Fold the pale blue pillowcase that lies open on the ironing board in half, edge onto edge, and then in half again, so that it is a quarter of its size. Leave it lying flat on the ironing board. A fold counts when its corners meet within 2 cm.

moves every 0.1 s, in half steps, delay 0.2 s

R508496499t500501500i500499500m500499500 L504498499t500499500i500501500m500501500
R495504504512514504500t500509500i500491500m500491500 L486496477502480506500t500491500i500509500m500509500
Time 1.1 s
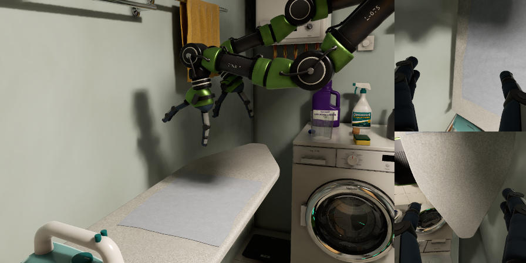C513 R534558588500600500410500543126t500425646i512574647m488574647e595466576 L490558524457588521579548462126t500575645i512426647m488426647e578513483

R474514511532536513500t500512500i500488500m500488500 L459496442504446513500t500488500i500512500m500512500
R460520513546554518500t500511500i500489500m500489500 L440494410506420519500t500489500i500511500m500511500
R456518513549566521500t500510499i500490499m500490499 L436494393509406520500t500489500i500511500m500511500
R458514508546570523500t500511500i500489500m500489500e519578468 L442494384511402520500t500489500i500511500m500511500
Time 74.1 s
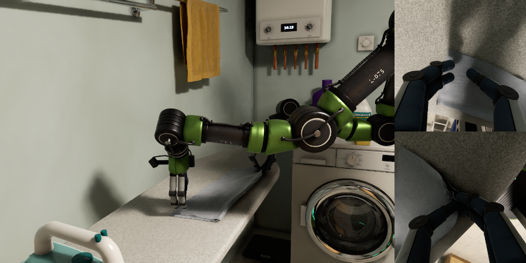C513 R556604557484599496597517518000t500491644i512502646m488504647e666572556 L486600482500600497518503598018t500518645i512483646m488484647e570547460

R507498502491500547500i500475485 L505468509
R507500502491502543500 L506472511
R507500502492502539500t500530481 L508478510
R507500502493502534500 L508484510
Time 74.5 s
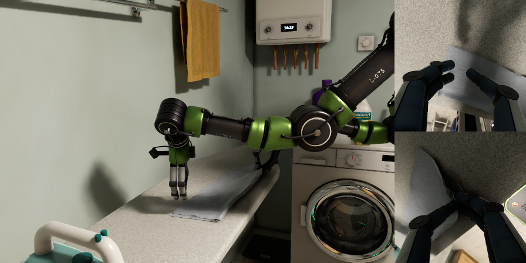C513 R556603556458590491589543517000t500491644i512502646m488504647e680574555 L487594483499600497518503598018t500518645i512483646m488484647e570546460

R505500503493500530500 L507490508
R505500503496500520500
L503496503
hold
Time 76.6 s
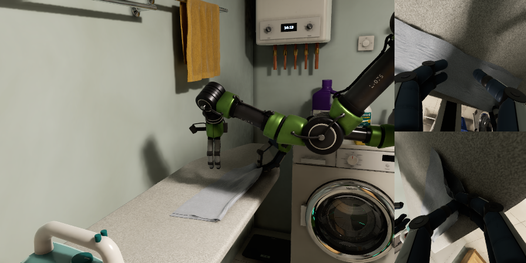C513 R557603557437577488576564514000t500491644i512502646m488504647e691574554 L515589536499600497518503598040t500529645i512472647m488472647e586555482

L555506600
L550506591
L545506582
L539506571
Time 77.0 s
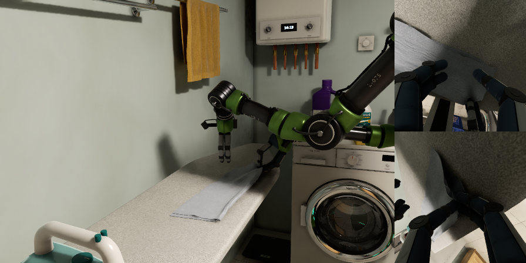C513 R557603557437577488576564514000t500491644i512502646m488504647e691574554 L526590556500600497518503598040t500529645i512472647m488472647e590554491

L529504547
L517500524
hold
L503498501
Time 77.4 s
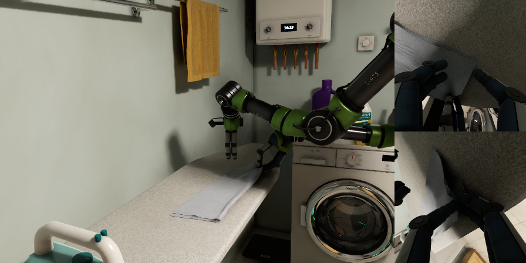C513 R557603557437577488576564514000t500491644i512502646m488504647e691574554 L531592566500600497518503598040t500529645i512472647m488472647e592553495

hold
hold
L510518499t500504500i500496500m500496500
L519538500498500501500
L523556499
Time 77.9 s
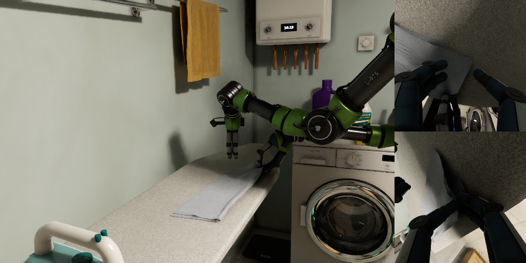C513 R557603557437577488576564514000t500491644i512502646m488504647e691574554 L532592568500600497518503598040t500529645i512472647m488472647e592553495

L519560500
L512558498
L506550500
L504532499
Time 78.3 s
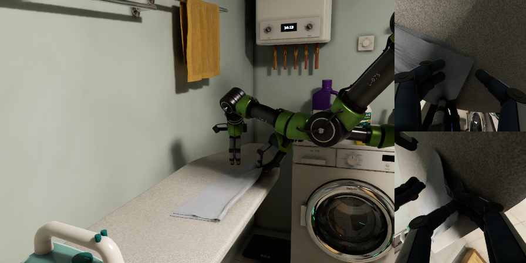C513 R557603557437577488576564514000t500491644i512502646m488504647e691574554 L534599568499600496518504598047t500533645i512468647m488468647e594554494

hold
hold
hold
hold
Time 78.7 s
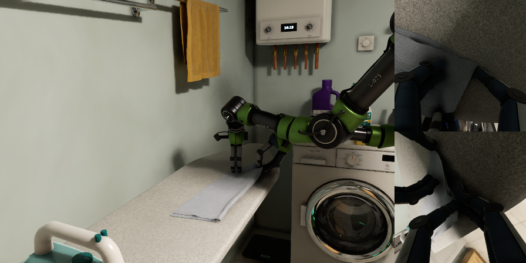C513 R557603557437577488576564514000t500491644i512502646m488504647e691574554 L535605568499600496518504598048t500533645i512468647m488468647e595555494

hold
hold
hold
L501498496
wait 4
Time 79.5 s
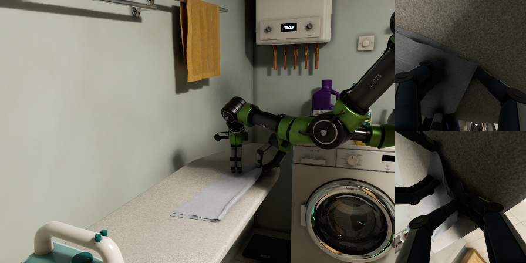C513 R557603557437577488576564514000t500491644i512502646m488504647e691574554 L535605567499600496518504598048t500533645i512468647m488468647e595555493

L502502499
L502504499
hold
L502504499
Lt500500501
hold
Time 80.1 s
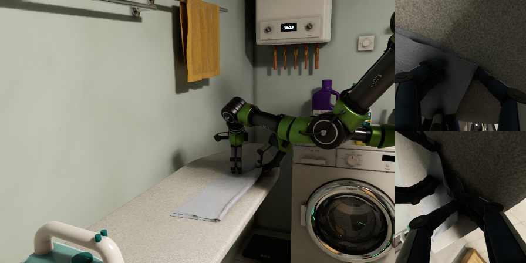C513 R557603557437577488576564514000t500491644i512502646m488504647e691574554 L535606568499600497518503598047t500533645i512468647m488468647e595555493

L501504497t500501501
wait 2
L501506497500500500500
L501506497504500499500t500502501
L501506497506500498500
hold
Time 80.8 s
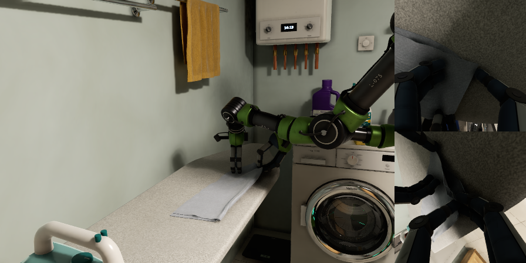C513 R557603557437577488576564514000t500491644i512502646m488504647e691574554 L535606568499600497518503598047t500532645i512468647m488468647e595555493

Lt500502500
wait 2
L501506496t500495499i500504500m500505500
L500506494
L501506491t500495500i500504500
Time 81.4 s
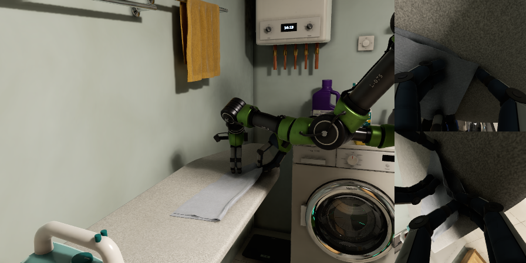C513 R557603557437577488576564514000t500491644i512502646m488504647e691574554 L535606568500600499518501598049t500534646i512468646m488468646e595556493

L501506491t500495500i500504500m500505500
L501506491t500496500i500504500
L501506489t500495500i500504500m500504500
L501506489t500495500m500504500
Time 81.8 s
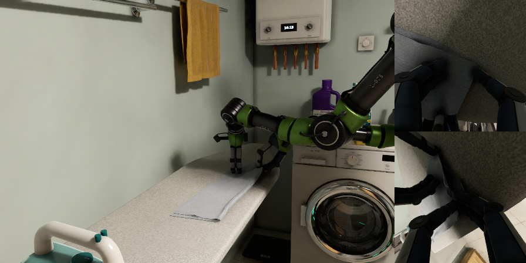C513 R557603557437577488576564514000t500491644i512502646m488504647e691574554 L535606567500600499518501598040t500529645i512472646m488472646e595556492

L501506489t500495500i500504501m500504501
L501506489t500495500m500504501
L500506487t500495500i500503501m500504501
L501506489t500495500i500504500m500504500
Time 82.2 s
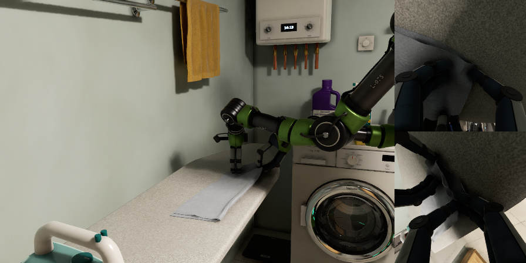C513 R557603557437577488576564514000t500491644i512502646m488504647e691574554 L534606566500600499518501598030t500523645i512476646m488476646e596557491

L501506489t500495500i500504500m500504500
L501506489t500495500i500503501m500504501
L501506489t500495500i500503501
L500506487t500495500i500503501m500504501
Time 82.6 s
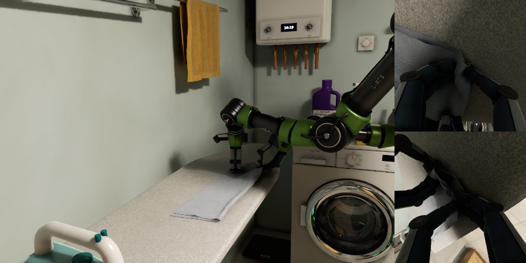C513 R557603557437577488576564514000t500491644i512502646m488504647e691574554 L534606564500600500518500598019t500518645i512481646m488481646e596557490

L501508489t500495500i500504500m500504500
L501506489t500495500i500504501m500504501
L501506491t500495500i500503501m500504501
L499506492t500495500i500503501m500504501
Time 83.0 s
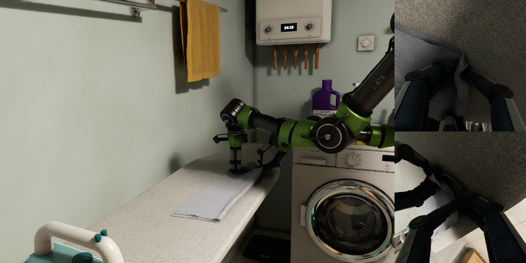C513 R557603557437577488576564514000t500491644i512502646m488504647e691574554 L534606563500600500518500598008t500512645i512487646m488487646e596558490

Lt500495500i500504500m500504500
L501508496t500494499i500504500m500505500
Lt500498499i500505500m500505500
Li500506500m500501500
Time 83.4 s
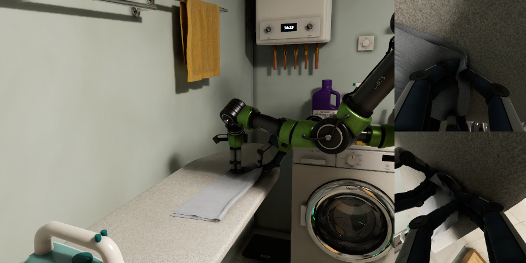C513 R557603557437577488576564514000t500491644i512502646m488504647e691574554 L534606562500600500518500598001t500508646i512490647m488490647e596558489

Lt500491496i500505498m500506498
Lt500478489i500514493m500515493
Lt500468480i500522487m500523487
Lt500467477i500525486m500525486
hold
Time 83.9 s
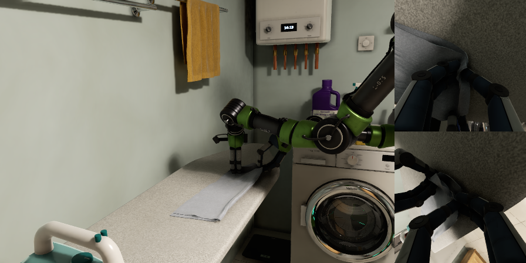C513 R557603557437577488576564514000t500491644i512502646m488504647e691574554 L534606562500600500518500598000t500507646i512491647m488492647e596558489

hold
L502504499t500469479
R499494496 L501492497
R496488493 L502476493
R492480488 L500460487
R490474482 L499450484
R489470479 L498454482
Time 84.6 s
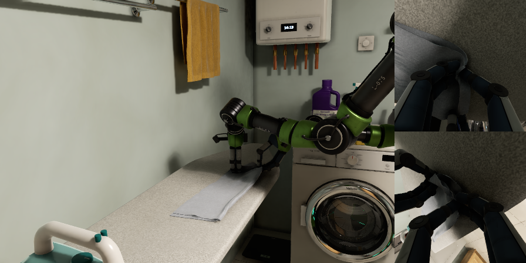C513 R556602556437577488576564514000t500491644i512502646m488504647e690574554 L534604561500600499518500598000t500506645i512491646m488492646e596558489

R489470479 L498462482
R490478484 L498476488
L500486494
R499494496
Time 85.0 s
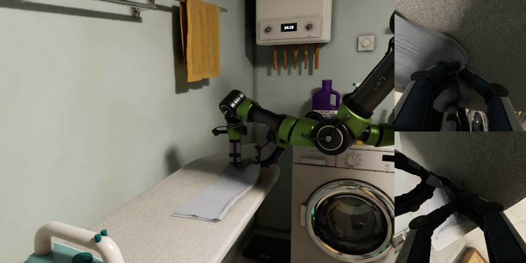C513 R554598553437577488576564514000t500491644i512502646m488504647e689574554 L533597558500600500518500598000t500506645i512491646m488492646e596558488

hold
hold
hold
hold
R494470487508490504500 L491474486503500501500
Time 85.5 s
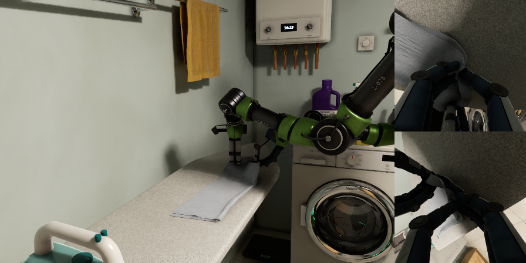C513 R554597553437577488576564514000t500491644i512502646m488504647e688574554 L533596558500600500518500598000t500506645i512491646m488492646e596558488

R485442475516480505500 L482450472507500502500
R478422465523470507500 L474434460511500501500
R473420458526466508500 L470432455511500501500
R472426455528464509500 L472438455511500501500
R473432452528462509500 L472442455511500501500
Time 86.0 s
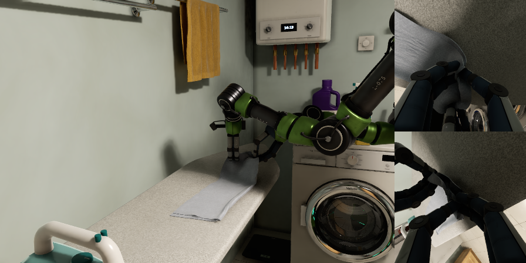C513 R552590550437577488573564525000t500491644i512502646m488504647e685574555 L531591555500600503518498598000t500506645i512491646m488492646e595558486

R473438452530462509500 L473448452513498500500
R475444449530462509500 L473452452513498500500
R474450448531462511500 L475458449513500500500
R473456446531462511500 L474462448513500500500
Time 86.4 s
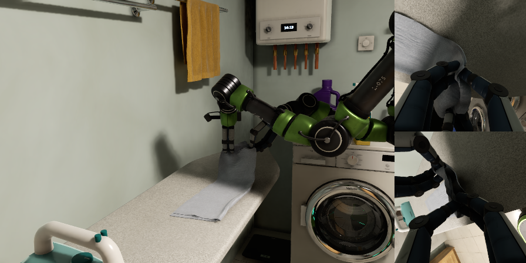C513 R547579543436576487562561549000t500491644i512501646m488504647e676574555 L526581548500600509518491598000t500506645i512491646m488492646e592558483

R471462444531460511500 L474468448513500500500
R471468444530460509500 L474474448513500500500
R471474444530460509500 L474480448511498501500
R471478444531460511500 L473482446511498501500
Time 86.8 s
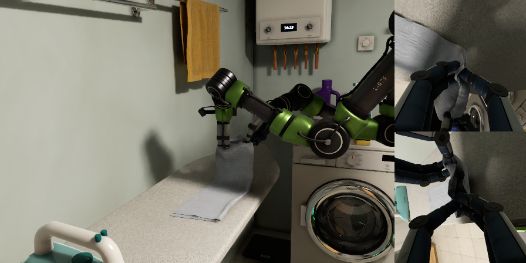C513 R542572534435574487546553571000t500491644i512501646m488504647e667572555 L521575540500599516517484597000t500506645i512491646m488492646e589558479

R471482444533462510500 L473486446513498500500
R473484444533462510500 L472486448513498500500
R473488444533462510500 L472490448513498500500
R473488444531460511500 L472490448513500500500
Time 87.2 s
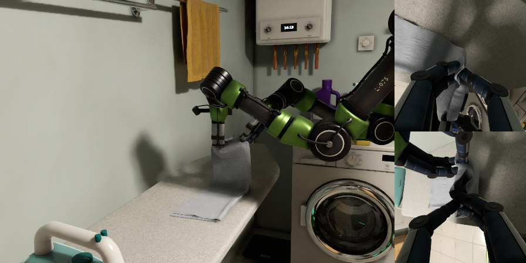C513 R537568525434574485527541587000t500491644i512501646m488504647e657570553 L516572532499597523516478596000t500506645i512492646m488492646e587558474

R471492444531460511500 L474492448513500502500
R471494446531462511500 L475494449513498502500
R474500448531464511500 L475500451511498501500
R476504449531464511500 L475504451511498501500
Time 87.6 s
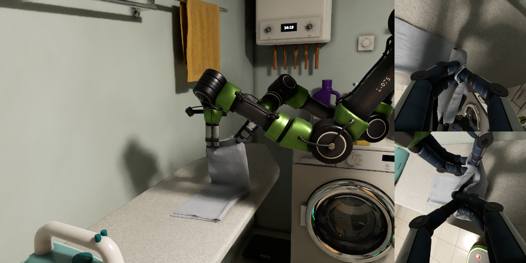C513 R532566516433573485505525597000t500491644i512501646m488504647e648567551 L511570523499595530516471594000t500506645i512492646m488492646e585558469

R477508451531464511500 L476508453511498501500
R476514453531464511500 L476512455511498501500
R476520455531466511500 L477516457511498501500
R478522455528468509500 L478520459511498501500
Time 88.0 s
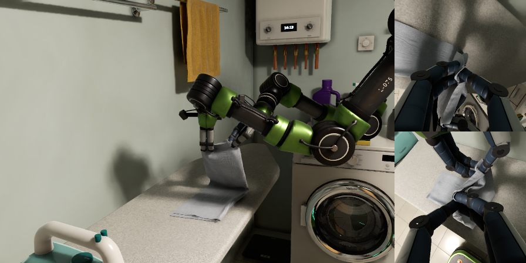C513 R527567508432572484484507598000t500491644i512501646m488504647e640563547 L507571516499593536515464592000t500506645i512492646m488492646e584557465

R478526455528468509500 L480522458511498501500
R479526456528468509500 L480522460511498501500
R481528456527470510500 L480524460511498501500
R482528458526472508500 L481524462511498501500
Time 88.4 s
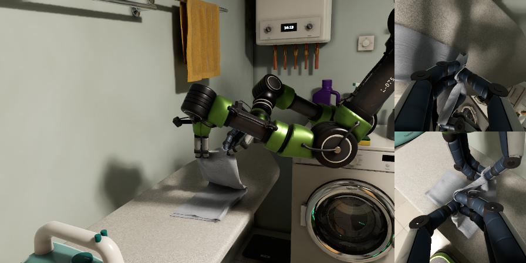C513 R522571501431571483466490594000t500492644i512501646m488504647e634559544 L503574509498591542514459590000t500506645i512492646m488492646e583557461

R482532458524472509500 L481528462509498501500
R482534460524472509500 L480530465509498501500
R483540461524474509500 L480534465509498501500
R483542461522476509500 L480536467509498501500
